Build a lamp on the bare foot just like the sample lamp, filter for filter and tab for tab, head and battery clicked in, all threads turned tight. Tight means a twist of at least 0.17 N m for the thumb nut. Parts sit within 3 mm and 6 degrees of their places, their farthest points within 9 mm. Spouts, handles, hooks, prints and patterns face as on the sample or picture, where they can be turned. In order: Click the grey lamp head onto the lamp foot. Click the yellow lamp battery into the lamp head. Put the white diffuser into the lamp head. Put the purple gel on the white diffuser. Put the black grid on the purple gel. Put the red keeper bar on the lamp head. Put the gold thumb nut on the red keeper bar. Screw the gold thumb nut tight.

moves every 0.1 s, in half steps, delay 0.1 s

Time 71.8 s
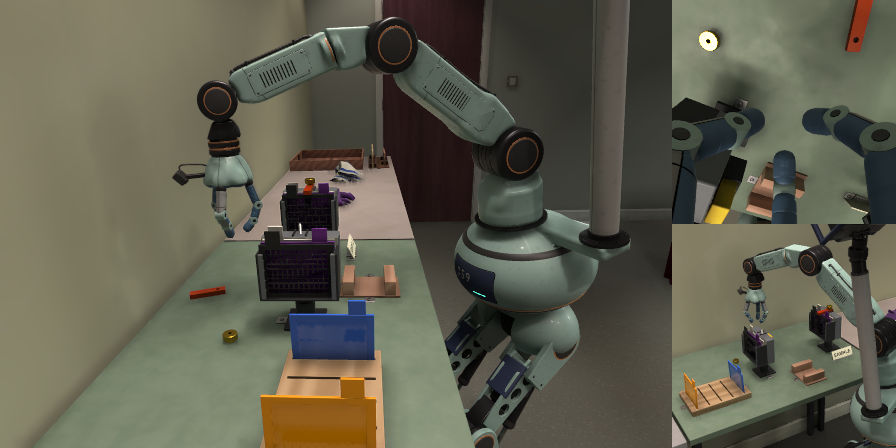C518 R444569463502600499516500599033t500475646i521512647m479512646e526481481

R438572568502506502500
R446580561502506502500
R457586547502504502500
R469588533
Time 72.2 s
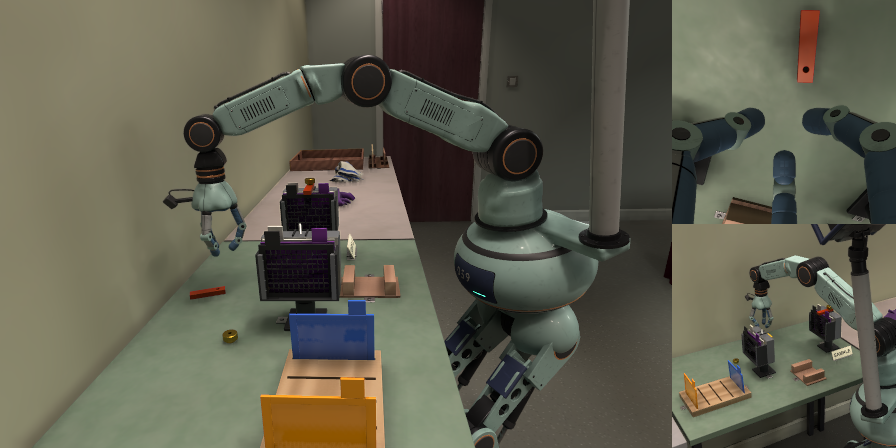C518 R431585477502600500520499598033t500475646i521512647m479512646e515497487

R482580519502502502500
R490564508
R495544503
R500528502
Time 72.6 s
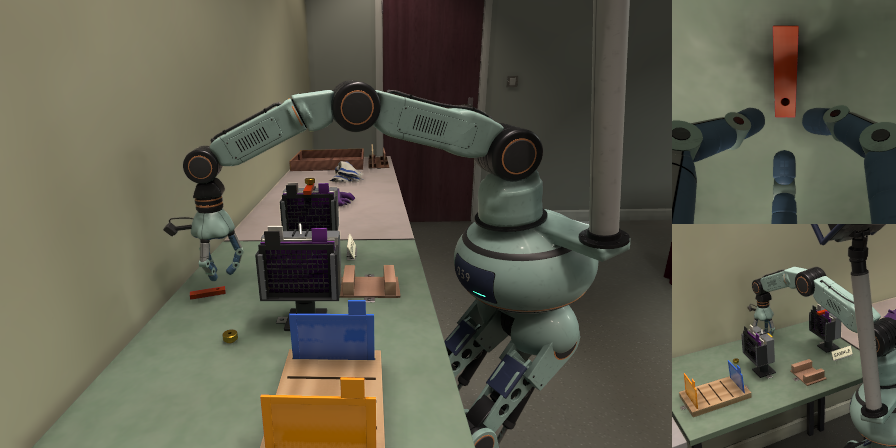C518 R428601481501600501522499598033t500475646i521512647m479512646e509509489

R500514500
hold
hold
hold
R500518500
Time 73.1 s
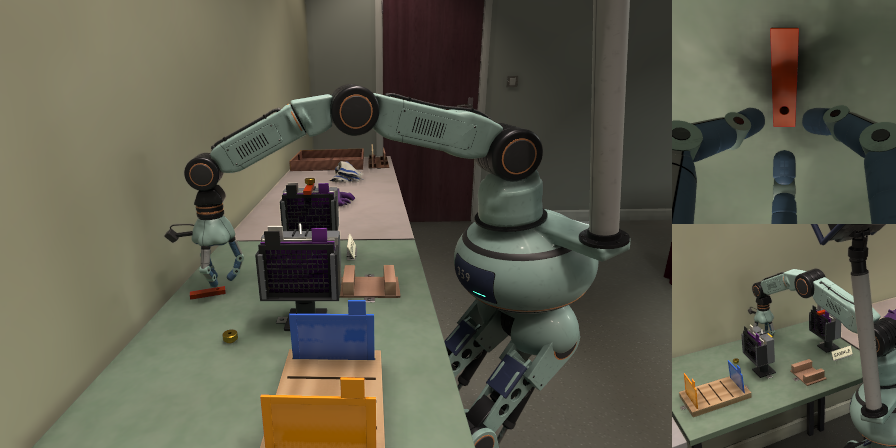C518 R428604481501600501522499598033t500475646i521512647m479512646e509511489

R500536500498502500500
R500536500
R500528500
R500514500
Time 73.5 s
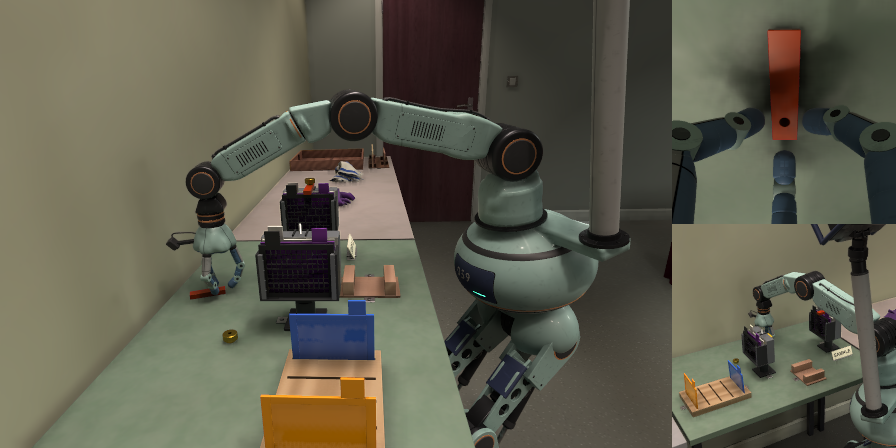C518 R428610481501600500522500597033t500475646i521512647m479512646e508514489

hold
hold
Rt500505500i496497500m504497500
hold
hold
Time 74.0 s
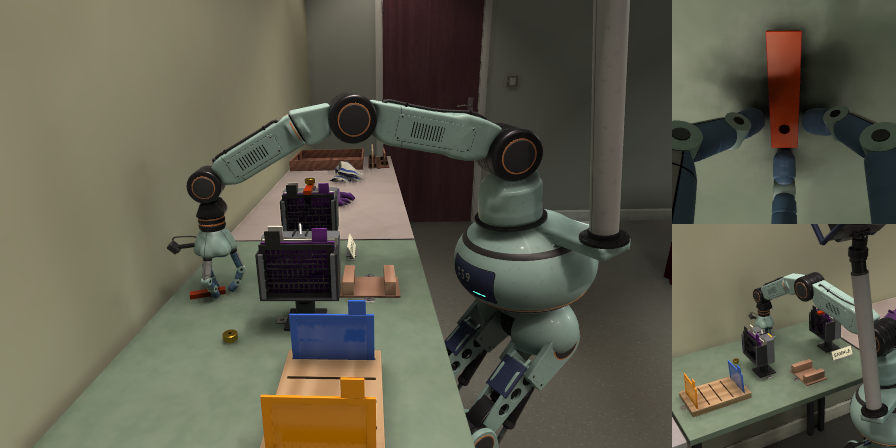C518 R428611481501600500522500597032t500476646i520512647m480512646e507515489

Rt500505500i496498500m504498500
Ri496498500m504498500
Rt500499500i501500500m504498500
Ri501500500m504497500
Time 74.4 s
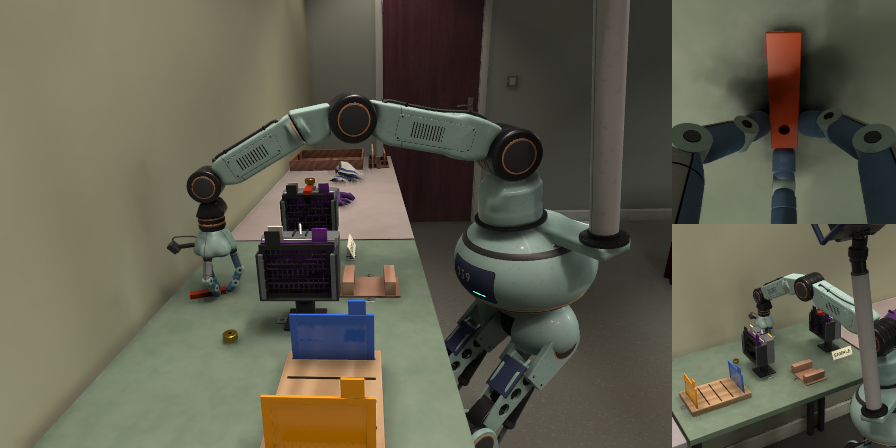C518 R428611481501600500522500597022t500481647i517510647m484509647e507515489

Rt500504498i495497498m503498498
Rt500511496i488493494m510494494
Rt500517493i481489490m516491490
R500492500t500512495i486492493m512493493
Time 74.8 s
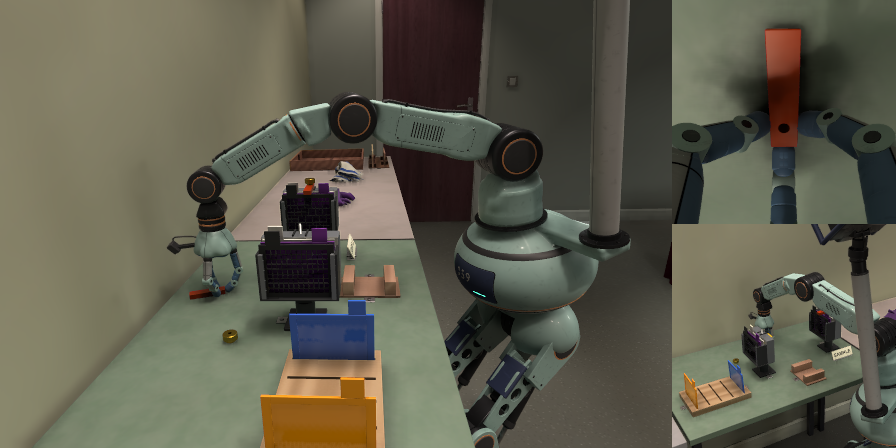C518 R428611481501600500522500597019t500482646i516509646m487507646e507515489

R500472500t500510496i487491493
R505444497500496500500m511494494
R514416492500492500500
R525400484500484500500
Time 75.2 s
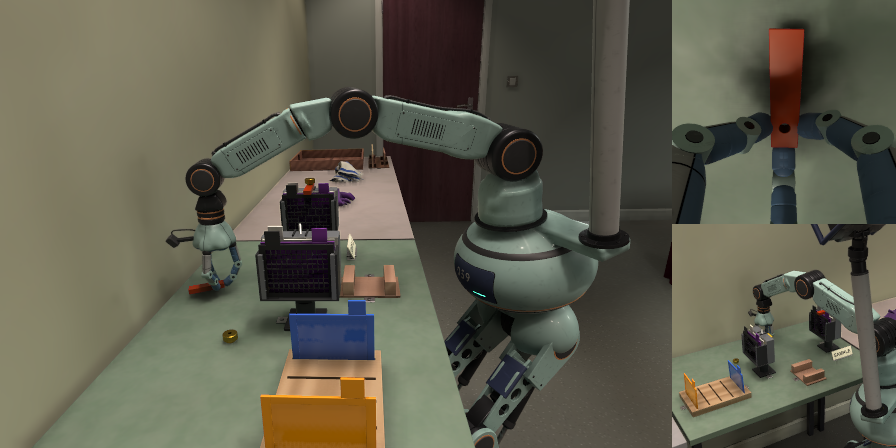C518 R428605481501600500521500598017t500483646i515510646m488507645e509511489

R541396475500474502500
R557404466500464502500t500512495i486490493m512494494
R571412458500454500500t500513494i484489491m514493492
R580422454500450500500t500514493i482488490m515492491
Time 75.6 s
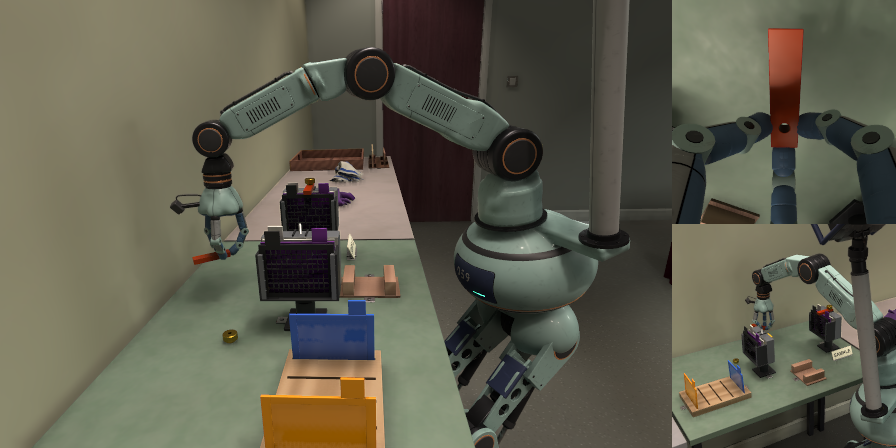C518 R436584475499600500503500600017t500483646i515510646m488507645e518490487

R582426452498448500500t500515492i481488488m516491490
R582426452498446500500
R583428450498446500500t500515493
R583428450498448500500
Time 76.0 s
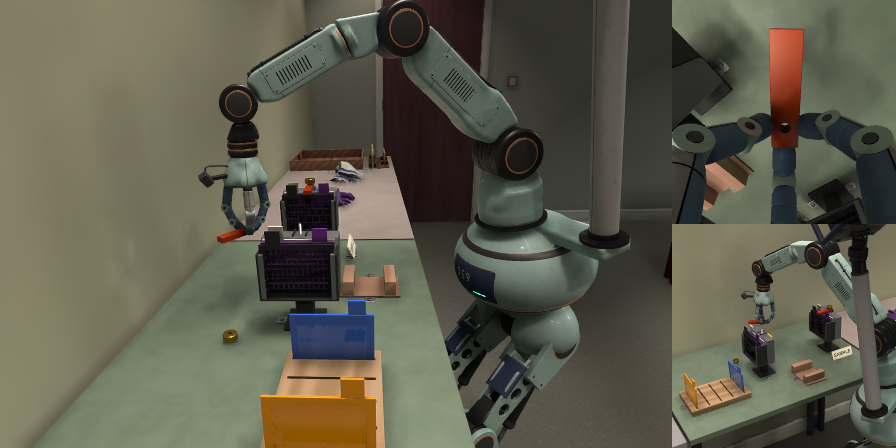C518 R454567465498600498464501593016t500483646i515510646m488507645e534472484

R583428450498448500500
R583436450498446498500
R580452452498448498500
R564484461498458498500
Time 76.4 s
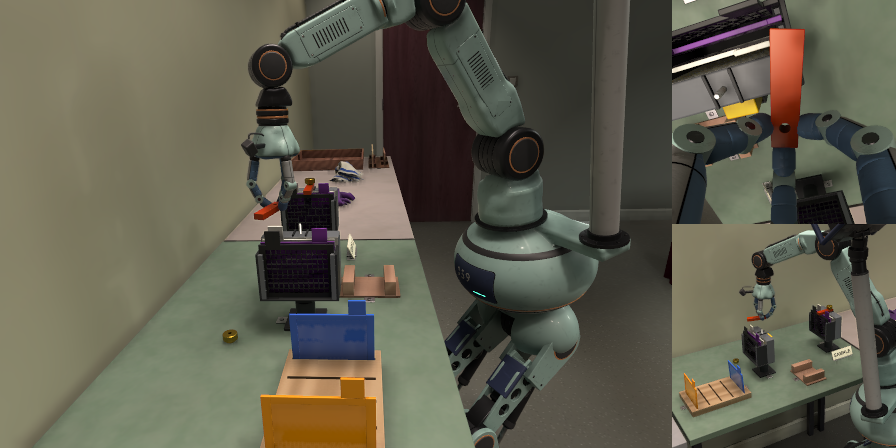C518 R472552454499600497431502572016t500483646i515510646m488507645e550460484

R537524476498474500500i482487488m516492491
R514544488500488500500t500513494i485488491m513494493
R503538496t500510495i487490492m510496495
R500524498
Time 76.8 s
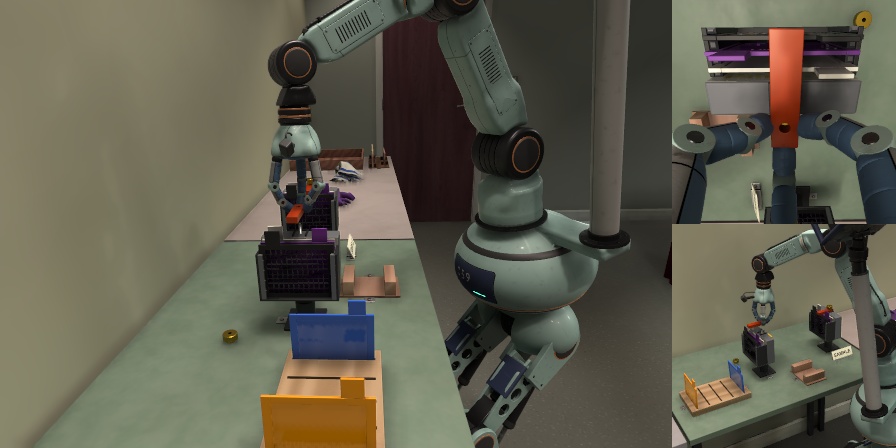C518 R481554448500600496417502556016t500483646i515510646m488507645e555457483

hold
Rt500511495
hold
hold
R500502500
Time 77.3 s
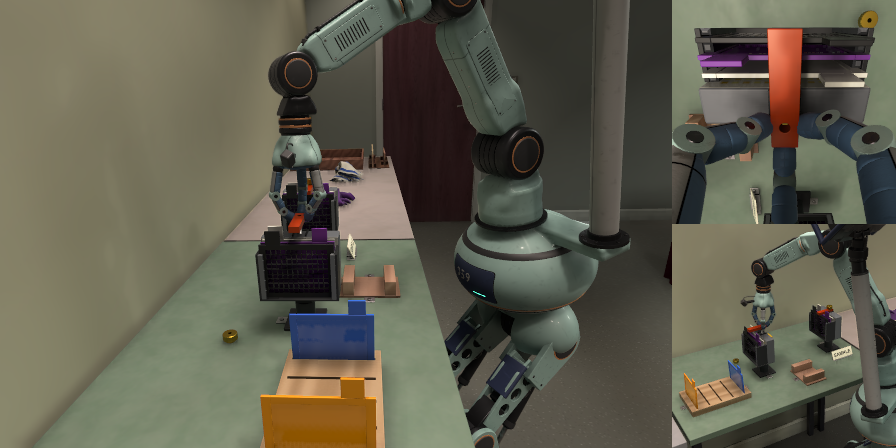C518 R481557448500600496417502555017t500483646i515510646m488507645e554458483

R500508500500500498500
R500512500
R500512500
R500512500
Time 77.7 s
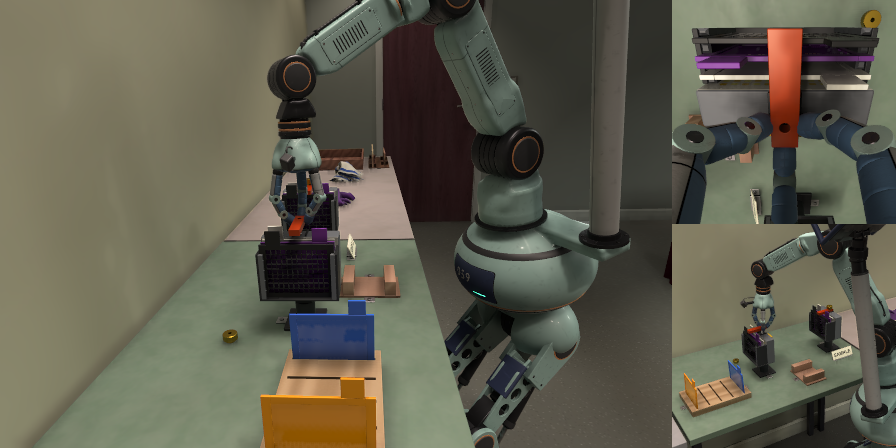C518 R481559448501600496417503555017t500483646i515510646m488507645e553458482

R500510500
R500510500
R500512500
R500512500m509496496
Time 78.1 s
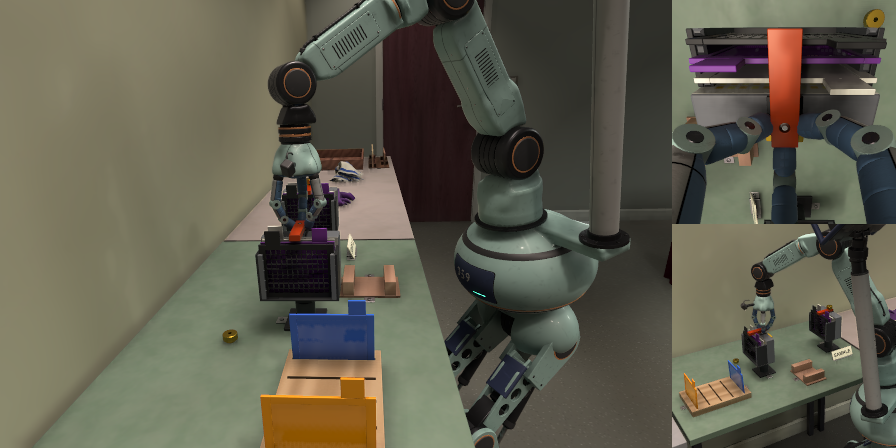C518 R481561448501600496417503555017t500483646i515510646m488507645e552459482

R500510500
R500500500
Rt500513493i485489491m512494494
Rt500513494
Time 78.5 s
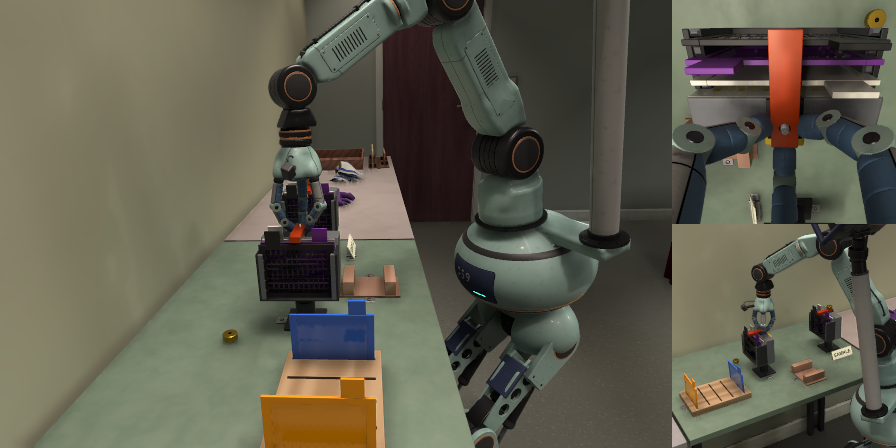C518 R481562448501600496417503555017t500483646i515510646m488508646e552459482

hold
hold
hold
Rt500512494i486489492m511495495
R502498500t500506498i493495497m505497498
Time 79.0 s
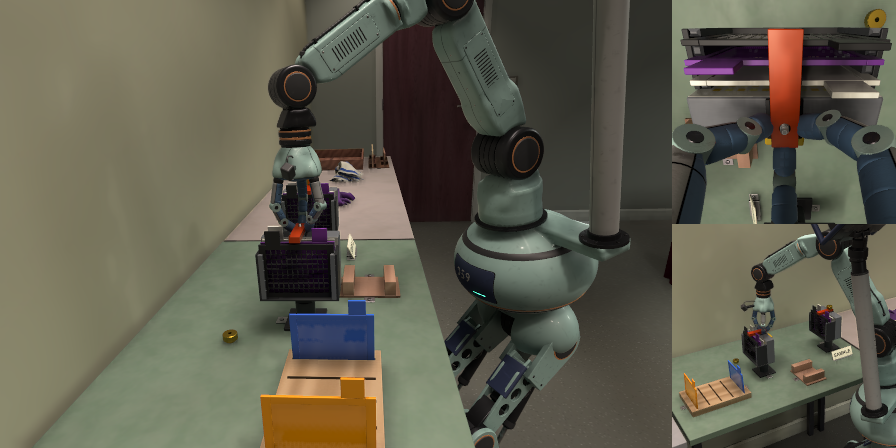C518 R481562448501600496417503555017t500483646i515510646m488507646e552459482

Rt500499500i501500500m499500500
R500498500t500498500i502501500m498501500
R500494500t500496500i503502500m496502500
R500478500t500491499i508504499m490506500
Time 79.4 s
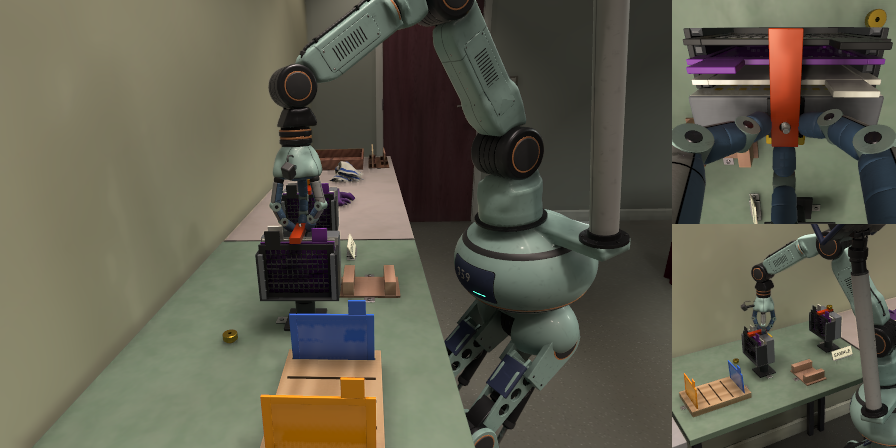C518 R482562448501600496417503555020t500481647i517511647m487508646e552459482

R496458499t500491500i508504500
R483436493500498500500t500494500i505502500
R465428481500496500500m496502501
R431456465502492500500
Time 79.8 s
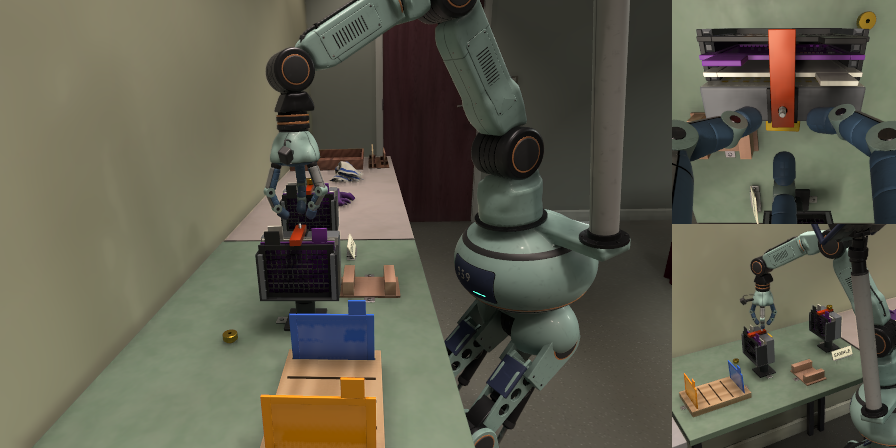C518 R480553448501600496417503555038t500472646i524514646m478513646e554458483

R406500450504490501500
R399540444504490501500
R406566450502490500500
R422586461502492500500
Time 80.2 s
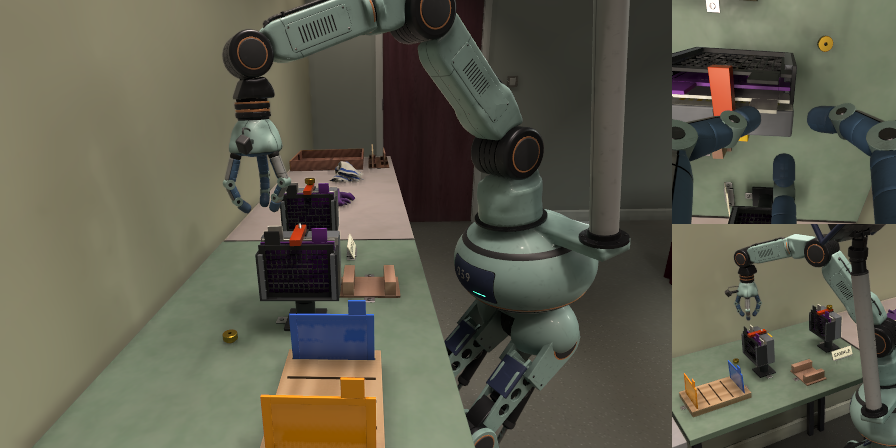C518 R462551438501600499413501550040t500472646i524514646m476514647e539470475

R439602468502494502500
R456618475502496502500
R470624484
R481620490500498502500
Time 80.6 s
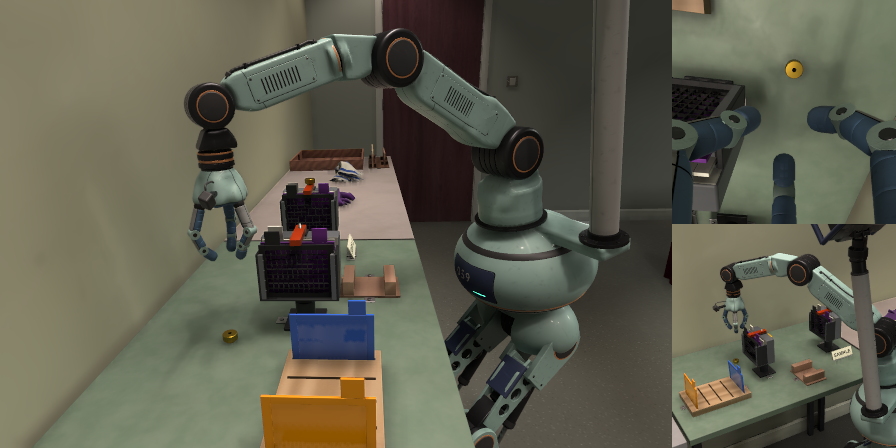C518 R448572431501600501411501545040t500472646i524514646m476514647e525490467

R491610494
R498592498
R500576500
R500552500
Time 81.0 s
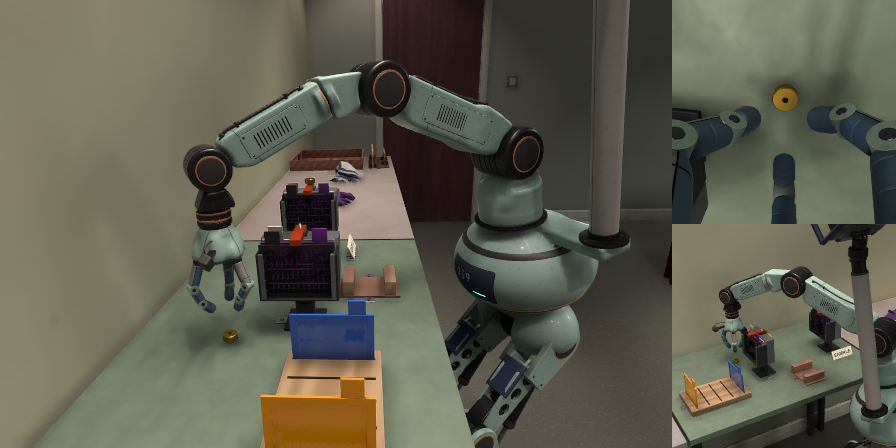C518 R446595430501600501410501544040t500472646i524514646m476514647e519502465

R500532500
R500514500
hold
R500500500
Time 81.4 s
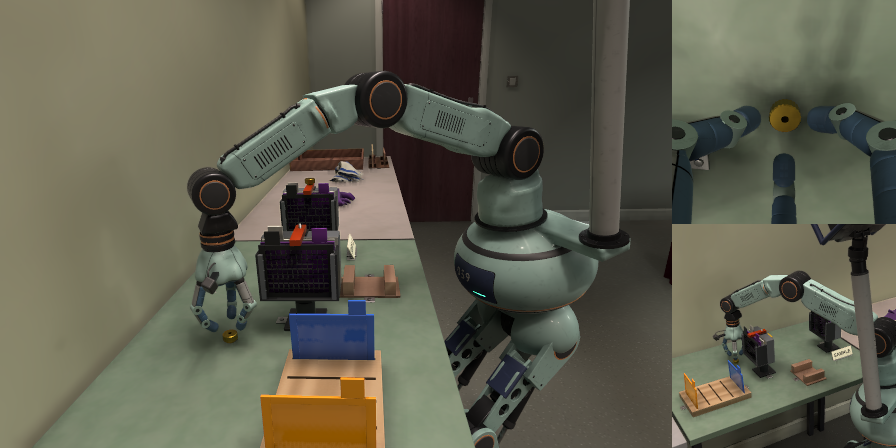C518 R446603430501600500410500544040t500472646i524514646m476514647e518506464

hold
R500504500
R500518500
R500532500
R498534500
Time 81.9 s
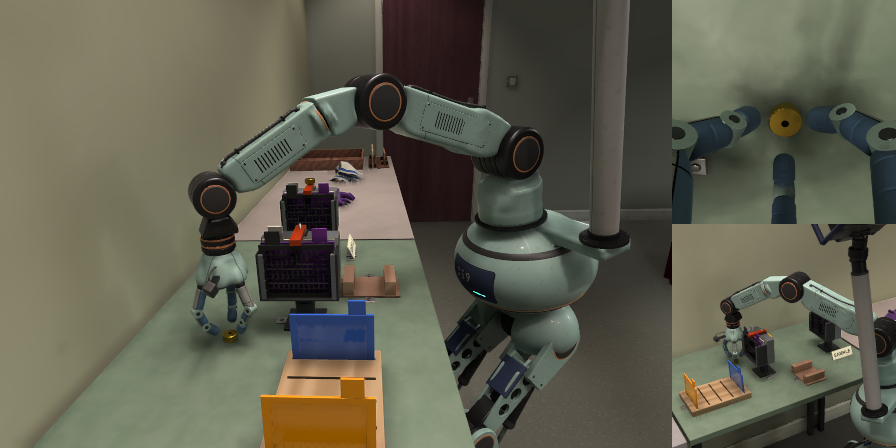C518 R446606430501600500410500544040t500472646i524514646m476514647e518507464

R498528500
R500516500
hold
hold
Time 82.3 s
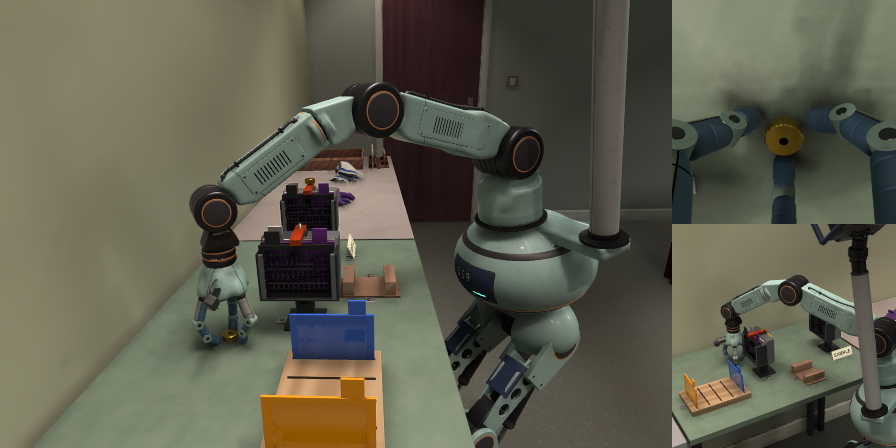C518 R446611430501600500410500544040t500472646i524514646m476514647e516510463

hold
Rt500512500i490494500m510494500
hold
Rt500503500i498498500m502499499
Rt500504498i494496497m507496496
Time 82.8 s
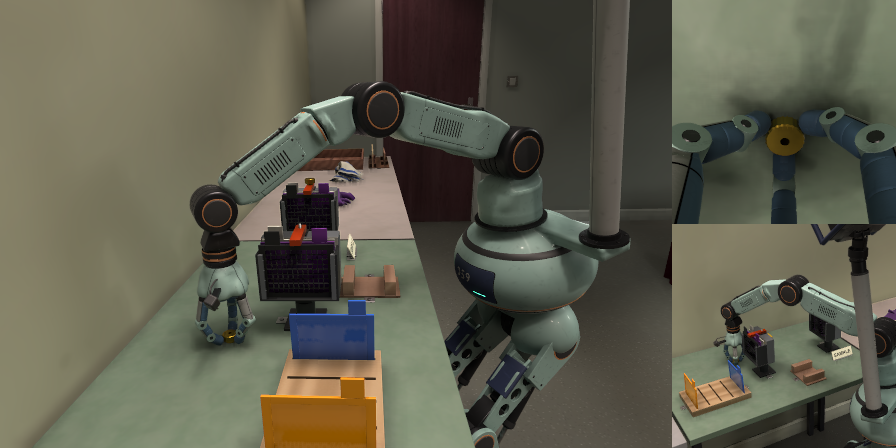C518 R446611430500600500410500544025t500481647i518511647m482510648e516510463

Rt500510495i487492493m514492492
Rt500516492i480488488m521488488
R500488500i481490489m519489489
R500470500m518489490
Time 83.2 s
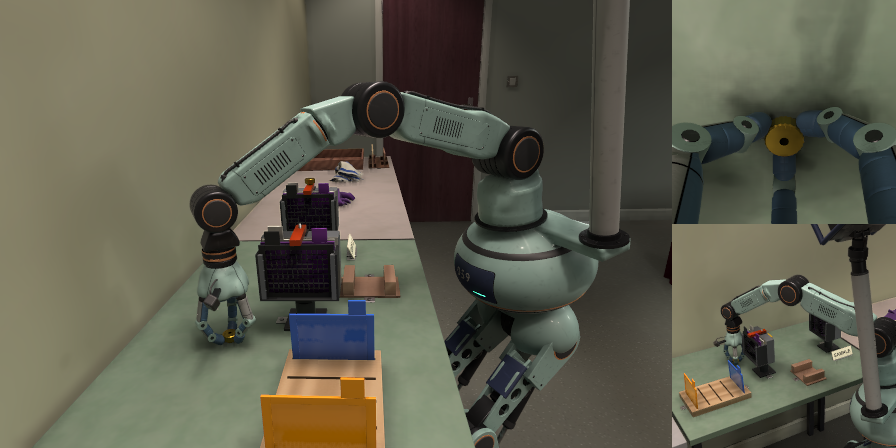C518 R446611430501600500410500544022t500481646i517509646m484510645e516510463

R500442500
R502414500
R504392503500496500500
R506384503500490500500
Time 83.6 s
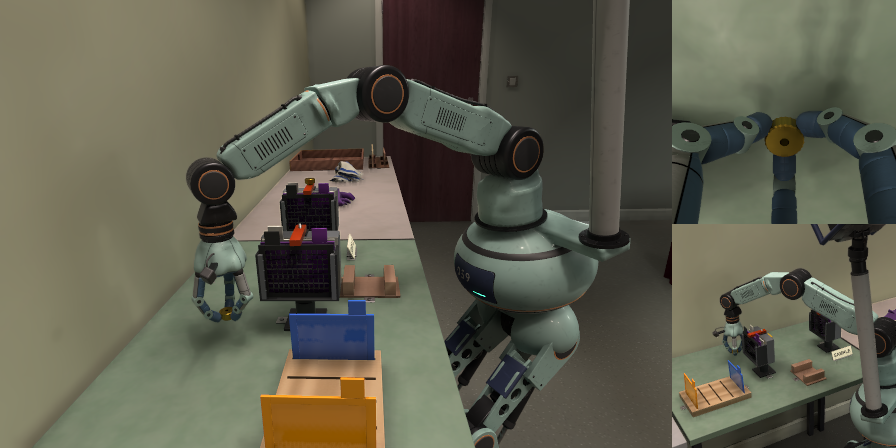C518 R446596430500600500410500544022t500482646i517509646m484510645e519503465

R511380506500480500500
R517382507500466500500
R524382513500450500500
R534386517500432498500
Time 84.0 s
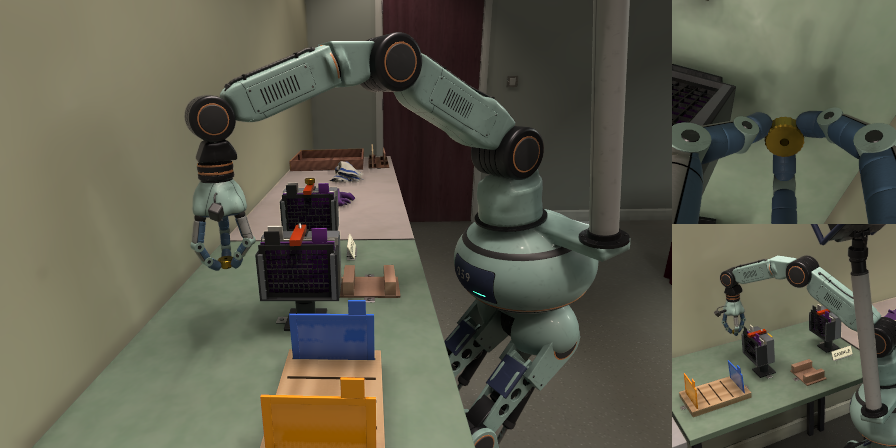C518 R449570431500600500403500525022t500482646i517509646m484510645e525490468

R541392520502418500500
R543408520502410500500
R545422521500404500500
R547436521500404498500
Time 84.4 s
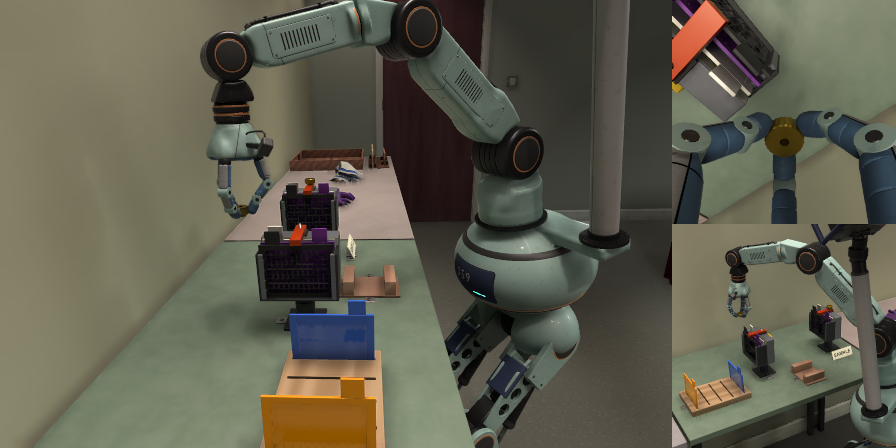C518 R457548435499600500407499464022t500482646i517509646m484510645e535475472

R547444523502402498500
R547452521502402500500
R545462521500404500500
R545472521500402498500
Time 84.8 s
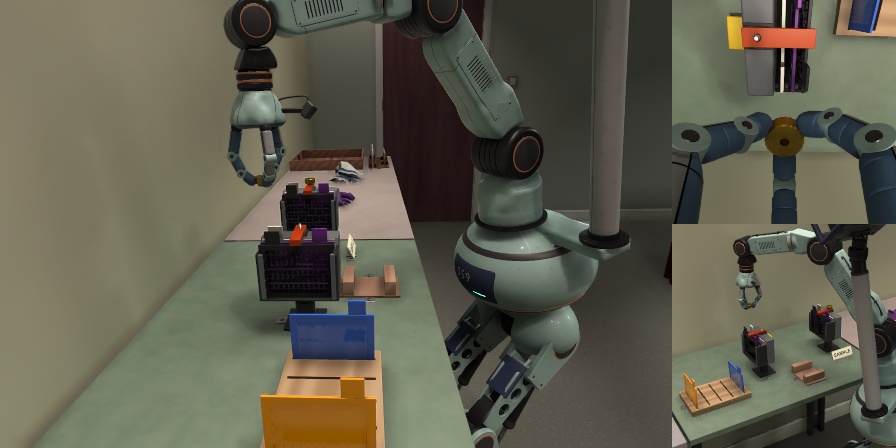C518 R467536440499600500455499411022t500482646i517509646m484510645e545465477

R545490523502402498500
R545510521502404500500
R539540518502416500500
R530572514502432500500
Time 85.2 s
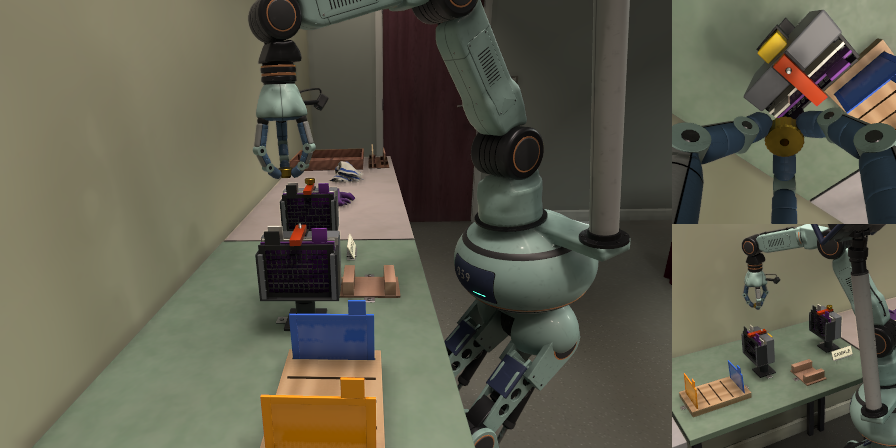C518 R477536445500600500525500403022t500482646i517509646m484510645e554458481

R519586508500456500500
R507576503500480500500
R502558502500494500500
R500538500
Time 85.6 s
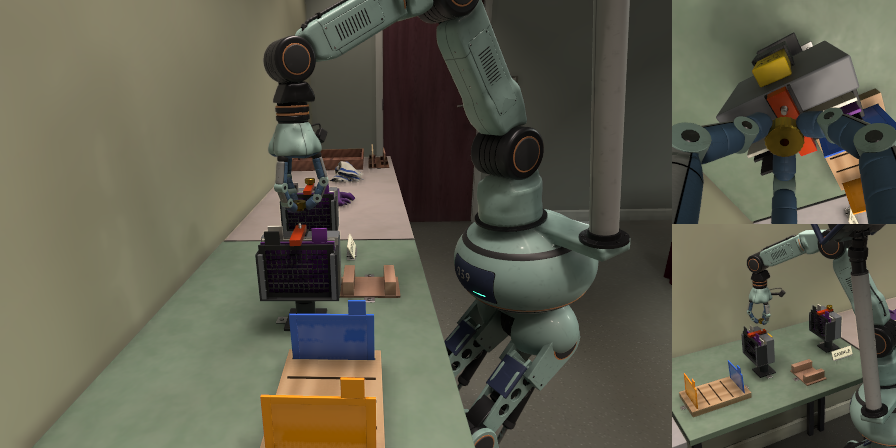C518 R481553446500600500551500414022t500482646i517509646m484510645e554457482

R500522500
hold
hold
Ri481491490m518488490
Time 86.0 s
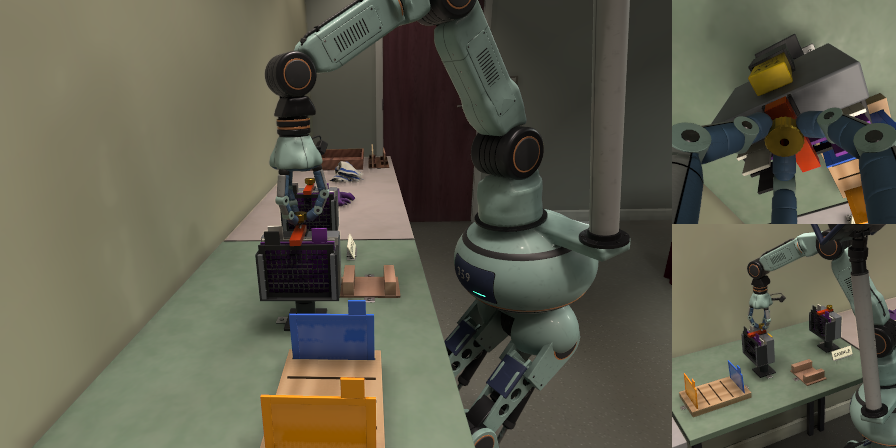C518 R481557446500600500551500414022t500482646i517509646m484510645e553459481

hold
R500502500502500500500
R500506498504500499500
R498510498
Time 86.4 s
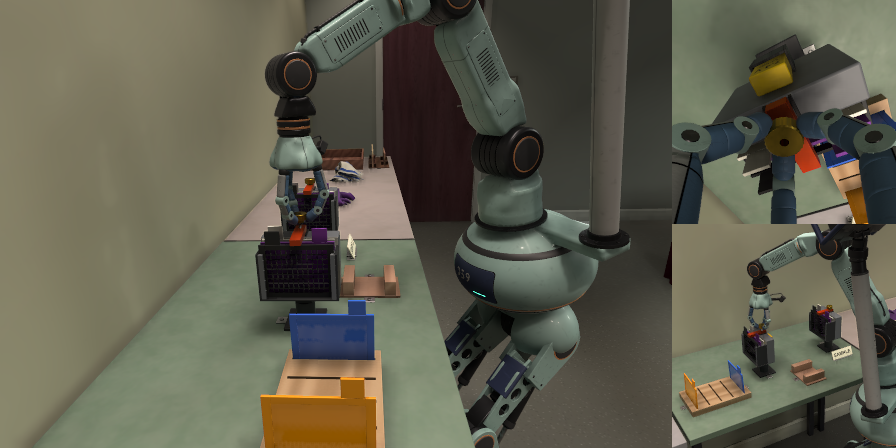C518 R481557446500600501551501414022t500482646i516510645m483509646e553459481

R498510500i482490490m519488489
R500510500
R502512500
R500512500
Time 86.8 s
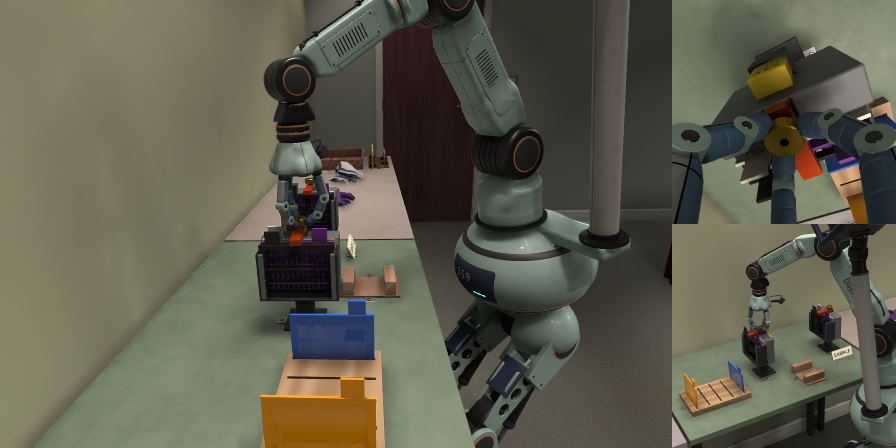C518 R481559446501600502551502414021t500482645i516510645m484509646e552460480

R500498500
R500498500
hold
hold
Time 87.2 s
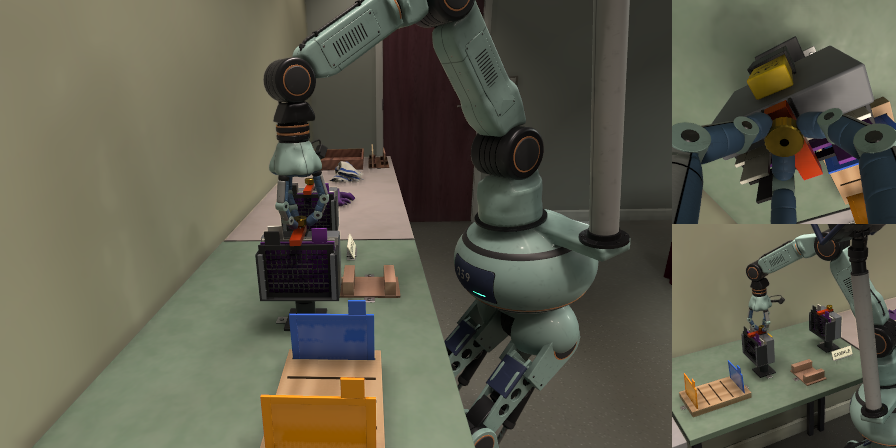C518 R481559446501600502551502414021t500482645i516510645m483509646e552460480

hold
Rt500513494m520489488
R500500500500520500500
R500500500500564500500
R500500500502598500500
R500500500502608502500
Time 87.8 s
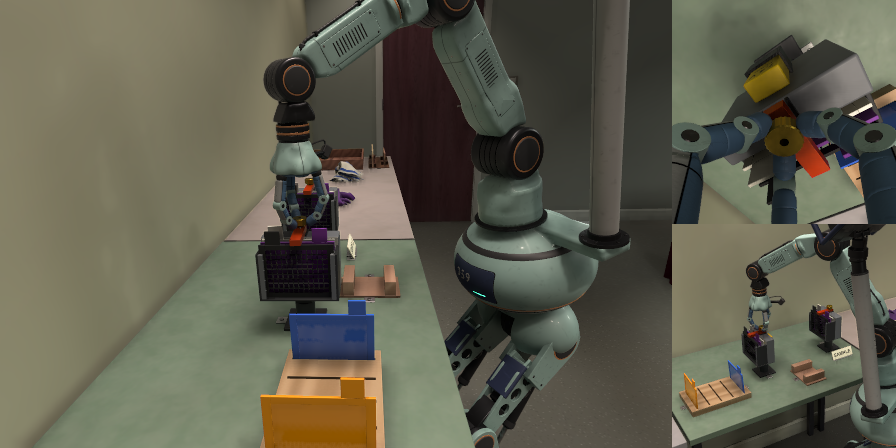C518 R481559446501600502531502405021t500482646i517509645m484510646e551460480

R500500500500610502500
R500500500500610502500
R500500500500612502500
R500500500502610502500
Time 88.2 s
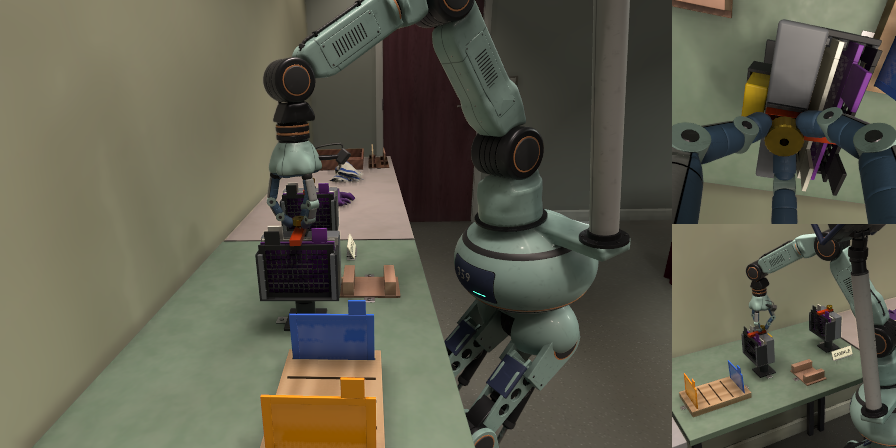C518 R481559446501600502451503413021t500481646i517509645m484510646e551460480

R500500500502610502500
R500500500500610502500
R500500500500612502500
R500500500500610502500
